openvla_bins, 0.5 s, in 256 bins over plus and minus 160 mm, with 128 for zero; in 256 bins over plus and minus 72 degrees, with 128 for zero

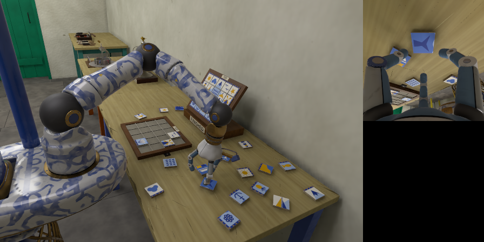R 82 192 875, -17 84 51, -81 18 -56, 72, tips 0 -44 147, 38 22 147, -38 22 147. Base. Camera 626, 4 -88 -47

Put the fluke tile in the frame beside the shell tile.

122 141 137 128 128 128 130 128 128 128 128 128 128 128 128 128 128 128 128
